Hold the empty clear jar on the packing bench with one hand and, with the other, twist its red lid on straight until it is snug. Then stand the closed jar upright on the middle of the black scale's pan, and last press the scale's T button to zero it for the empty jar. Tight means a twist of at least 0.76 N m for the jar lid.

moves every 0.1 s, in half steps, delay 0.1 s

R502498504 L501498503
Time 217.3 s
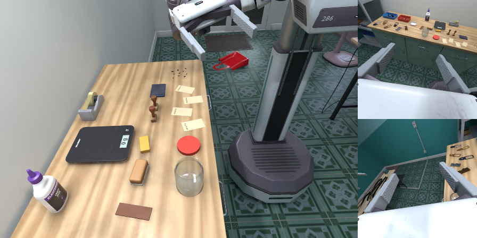C543 R523546350540523411409520464104e500570458 L651558346410538477482518597104e758558399

R501498503502500501500 L491500504
R499500502503502502500 L475502506501500503500
R496502500506504502500 L449506510501500506500
R492502497511504502500 L420510513503500507500
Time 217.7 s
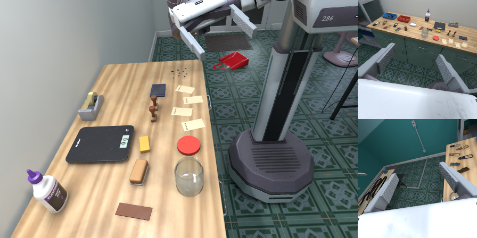C543 R522546350539525412409520465104e499569458 L648558346410537477482517597104e756559397

R490502496514504504500 L398510515503500507500
R489504495516506505500 L385510517502500508500
R484506495518508505500 L382510517502500508500
R482506495520510506500 L383512520504500509500
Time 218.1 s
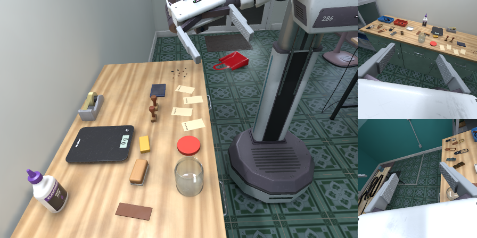C543 R520547349536534413407521470104e497563457 L626561349408533478482514597104e744565387

R482506495523512508500 L381512519504500509500
R482506495525514509500 L381514519504500509500
R480506494525514509500 L381512519502500508500
R478506493525514509500 L382512517504500509500
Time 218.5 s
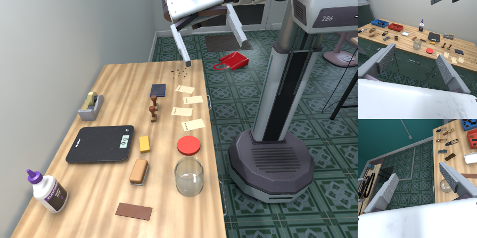C543 R515549347526550417404520482104e495551453 L602564352406528479481511598104e724573377

R478506493522514510500 L382512517504500509500
R479506496522516510500 L381514519504500509500
R479506496522516510500 L382514517502500508500
R477504495524516511500 L382514515502500508500
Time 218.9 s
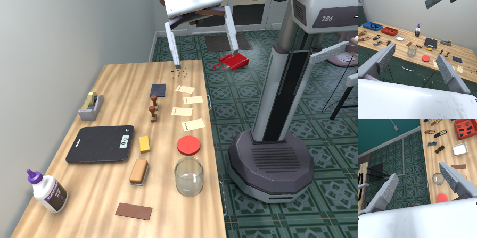C543 R510551345514564425401516495104e494538449 L577567355405523480481507598104e702580373

R479504496521516511500 L383514509504500509500
R479504496519516512500 L384518507504500509500
R481504497517516511500 L386518501502500511500
R483502496516514508500e513444475 L386520496501500510500
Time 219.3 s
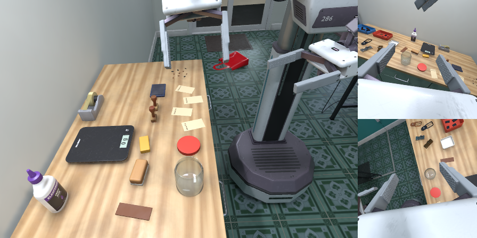C543 R505552344501575434401508508104e496526443 L552570356403517481482504598104e680586375

R487500499513512509500e515448481 L391522492502500508500
R490498501510510506500e514456483 L398522489503500507500
R492498502508508505500e510468488 L418518488503500507500
R494498501507506504500 L440514490501498506500
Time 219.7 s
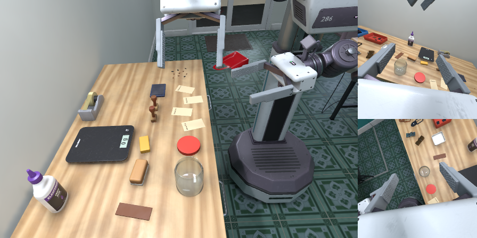C543 R502553343492581442401502516104e498516439 L530575355402513483482501598104e661586380

R499500502 L469508492
L490502496
L503500499499500502500
hold
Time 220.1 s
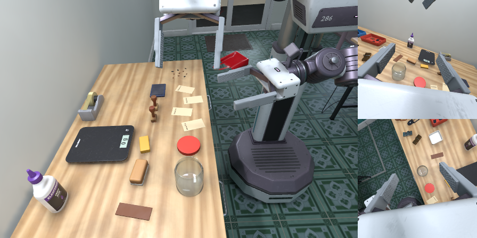C543 R501553343490582444402500518104e499512438 L524576353402511482482500598104e653584382

hold
L502498501
hold
R504496505
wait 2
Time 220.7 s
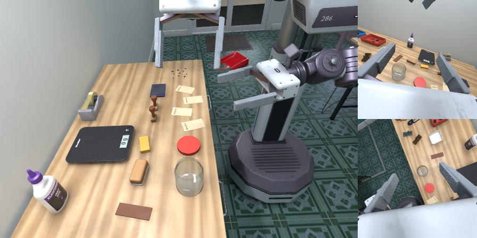C543 R501553343490582444402500518104e499512438 L524576353402510482482500598104e653585382

hold
hold
R503502502e503500499 L503502502e494504501
R503510502e503508499 L503510502e494512501
R504520505e501522498 L502522504e494522501
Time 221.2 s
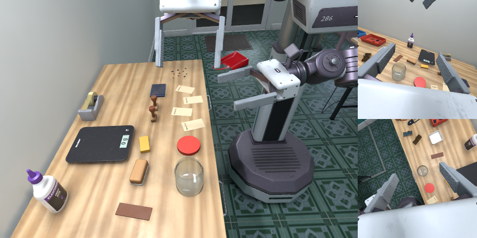C543 R501553343490582443402500518104e499512438 L524577353402510482482500598104e653585382

R502530504e501534498 L502530504e494530501
R502540504e499540497 L501540503e494538501
R503548502e499546497 L502548501e496542502
R503550502e499548497 L503550502e496544502
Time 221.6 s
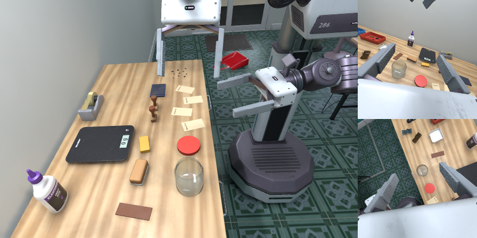C543 R501560343490582444402500518104e499519439 L524583353402510482482500598104e653591383

R503546502e499546497 L503544502e497542501
R502542504e499546497 L503542502e496542500
R502542504e499546497 L503542502e496542500
R501542503e499544497 L503542502e496542500
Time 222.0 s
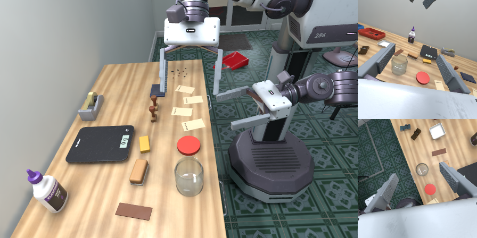C543 R502570343490582444402500518104e499528439 L524593353402510482482500598104e653601383

R502540501e502542497 L502540504e496540500
R503540502e502542497 L501542503e496540500
R503542502e499544497 L502542501e494542501
R503542502e499544497 L503540502e494542501
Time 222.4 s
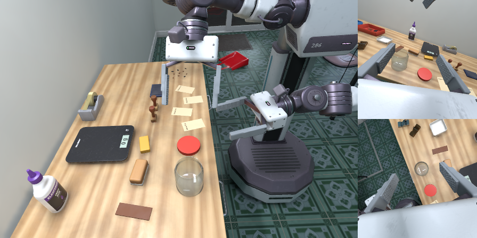C543 R501579343490582444402500518104e499537439 L524602353402510482482500598104e653610383

R503540502e500544496 L503538502e496540500
R502540504e499544497 L503542502e496540500
R502540504e501542498 L502542501e496540500
R502542504e501544498 L501542503e496542500
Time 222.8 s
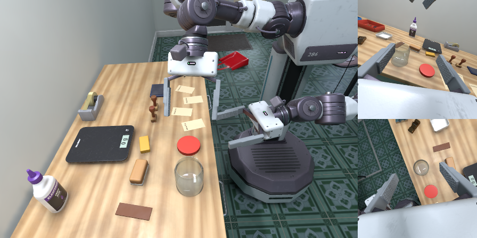C543 R502588343490582444402500518104e499546439 L524611353402510482482500598104e653619383

R502542501e502544497 L502540504e496542500
R502542501e500544496 L503542502e497542501
R503542502e500544496 L503542502e496542502
R503540502e499544497 L502540501e494540501
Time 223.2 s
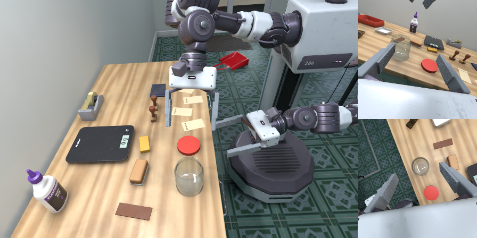C543 R501597343490582444402500518104e499555439 L524620353402510482482500598104e653628383

R502540504e501542498 L501540503e496540500
R501542503e501544498 L502542501e496542500
R503542502e502546497 L503542502e496544500
R503542502e500546496 L503542502e496544500
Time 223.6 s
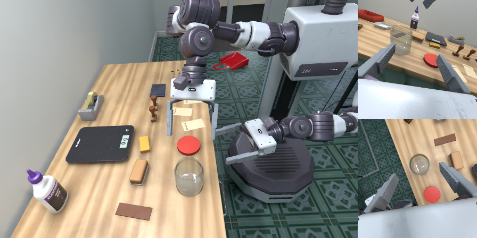C543 R501606343490582444402500518104e499564439 L524629353402510482482500598104e653637383

R503538502e502542497 L502538504e496540500
R501530503e502536497 L501530503e495536497
R501520503e502528497 L502520501e494526498
R503510502 L502510501e496514500
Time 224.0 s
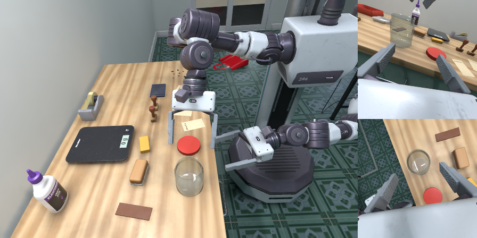C543 R501614343490582444402500518104e499573439 L524637353402510482482500598104e653645383

hold
hold
hold
hold
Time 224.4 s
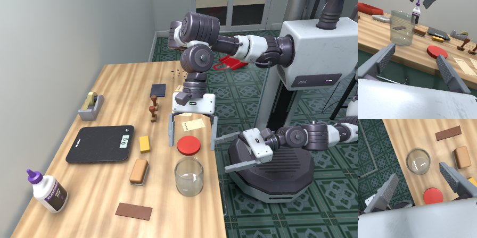C543 R502616343490582443402500518104e500575438 L524639353402510482482500598104e653647382

R497514493
R495530482e502496494
R493552467e505490489
R491564459499502502500
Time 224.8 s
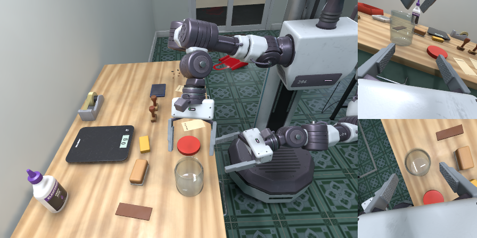C543 R501620341490582444402500518104e500575438 L524639353402510482482500598104e653647383

R493566460
R494556465
R497540472
R497530479
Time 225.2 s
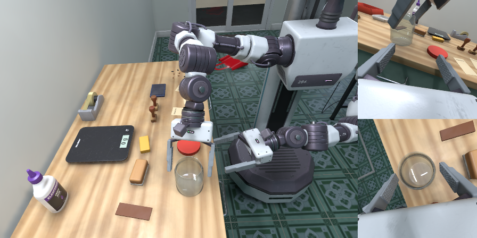C543 R499633332489582444402500519104e501574433 L524639353402510482482500598104e653647383

R499516490
L503498502
hold
R502496501500500500474
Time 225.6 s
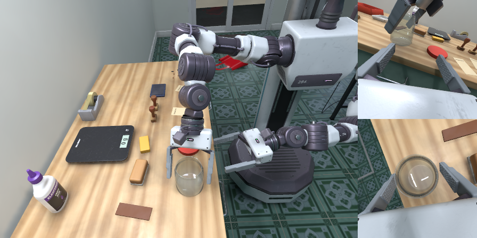C543 R498636330489582444402500519104e501575431 L524639353402510482482500598104e653647383

R502498501
hold
hold
hold
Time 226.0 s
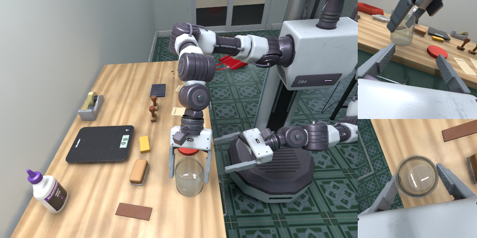C543 R498636330489582444402500519085e501575431 L524639353402510482482500598104e653647383

hold
R504494505
R510484511
R520472520
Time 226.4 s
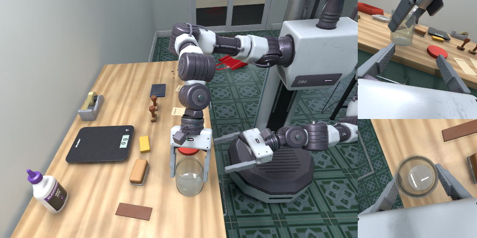C543 R499635330489582444402500519083e501575431 L524639353402510482482500598104e653647383

R542472541
R561480560
R569492570
R565502565
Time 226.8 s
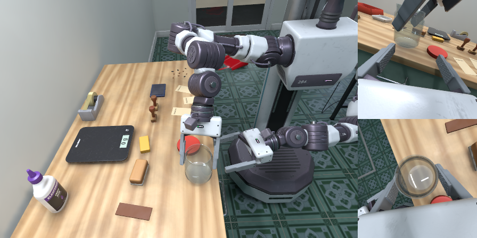C543 R507631339489582443402500519083e500575436 L524639353402510482482500598104e653647383

R550512551e494512520
R536516537e498502515
R520510520
hold
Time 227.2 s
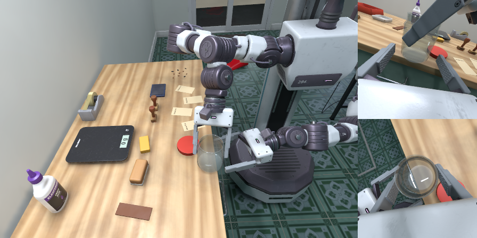C543 R516633349489582444402500519083e498578441 L524639353402510482482500598104e653647383

hold
hold
hold
Le504482486
Le511466471
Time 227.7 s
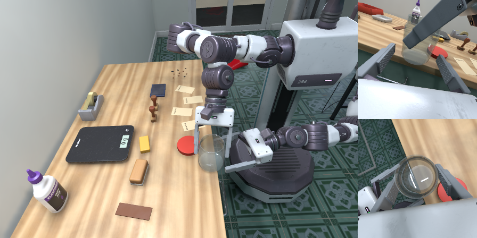C543 R517634349489582444402500519083e498578442 L524639353402510482482500598104e653647383

Le514454466
Le510452469
Le508450472
R502500504 L494502501e496462483
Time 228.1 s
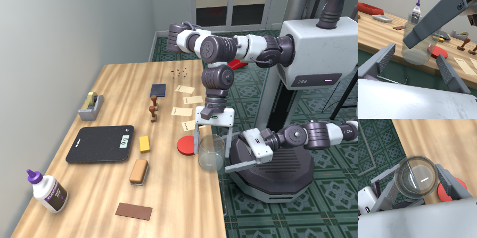C543 R517634349489582444402500519083e498578442 L524639353402510482482500598104e656640377

R503502502 L486506500
R503504502 L475512498
R501506503 L467512496
R501506503 L467510496
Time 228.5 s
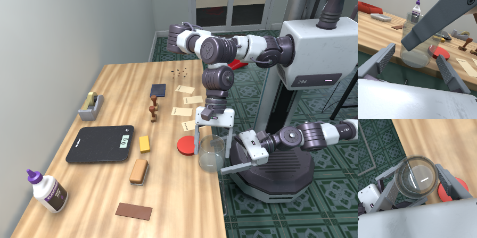C543 R517635349489582444402500519083e498578441 L520641352402510482482500598104e654635375

R502506501 L472504499500500500471
R503502502 L484502499
hold
hold
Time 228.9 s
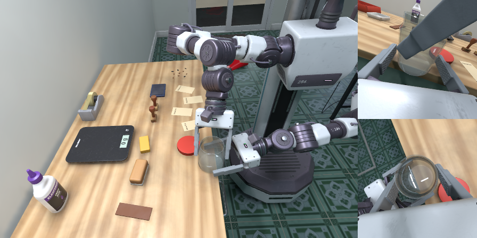C543 R517636349489582444402500519083e498579441 L515642351402510482482500598093e647634378

hold
hold
R501500503500500500521
hold
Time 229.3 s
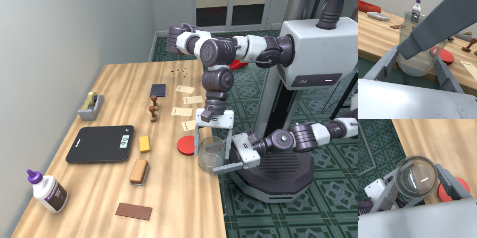C543 R517636349489582444402500519083e498579441 L515642351402510482482500598082e647634378

hold
hold
R503496502
hold
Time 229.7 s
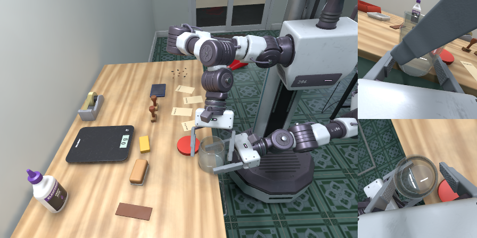C543 R517636349489582444402500519104e498579442 L515642351402510482482500598081e647634378

hold
R503486507
R503472514503498502500e506472509
R506448525508494503500e516440520
R508426536511490505500e529412528
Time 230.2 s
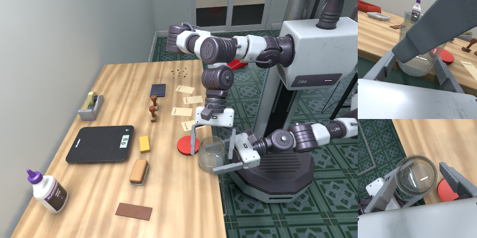C543 R517634350489582444402499518104e498577442 L515642351402510482482500598081e647634378

R495428544521474511500e540400530
R478450545532452520500e544408516
R463476543542434524500e550414496
R455494540544422523500e550424473 L499498502
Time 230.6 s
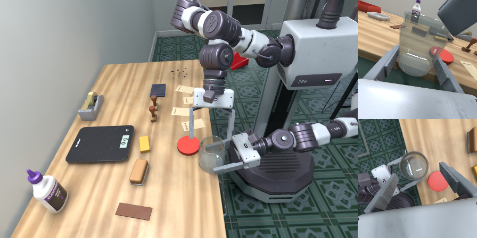C543 R515621358491589455401490499104e505559448 L515642352402510482482500598081e647634378

R454506539545418519500
R456512539544416514500
R460516536538422508500
R466514531531430503500
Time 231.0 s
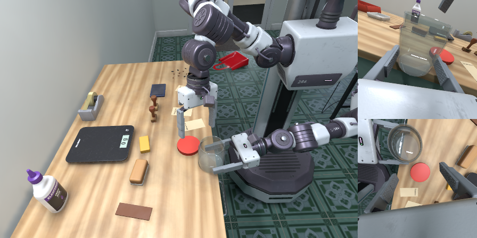C543 R506622365497598481419486443104e515546441 L514642351402510482482500598081e647634378

R475512524523446501500e521492445
R484506518516464501500e512500458
R492504512509480501500e507502474
hold
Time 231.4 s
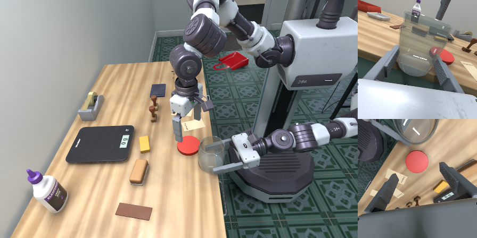C543 R500625370500600498447498415104e520543431 L514642351402510482482500598081e647634378

hold
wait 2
L503496502
L503494502
hold
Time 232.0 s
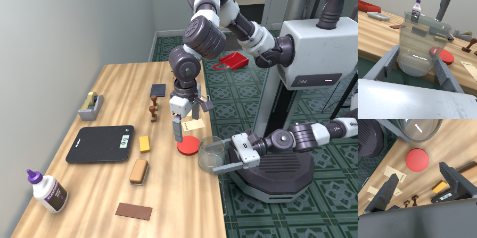C543 R500625371500600500450500413104e521542430 L515642351402510482482500598081e647634378

hold
hold
R502514501
R503534502
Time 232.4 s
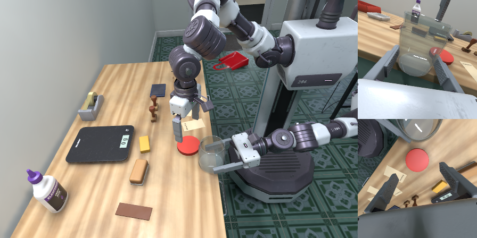C543 R499625370500600500450499413104e521542430 L515642351402510482482500598081e647634378

R503560502
R501576503
R501574503
R503560502500500500494
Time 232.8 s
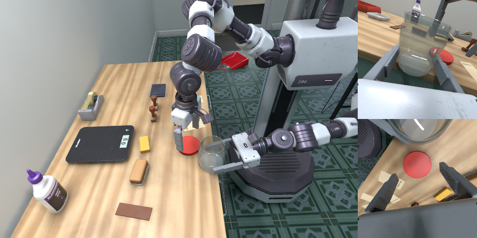C543 R499638371500600500450500413104e516548430 L515642351402511482482500598081e647633378

R503544502
R503530502
R503516502
R502506501
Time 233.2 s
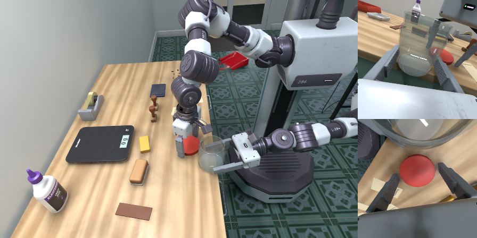C543 R500647371500600500450500413098e513553428 L515642351402510482482500598081e647633378

hold
R501496503500500500475
hold
hold
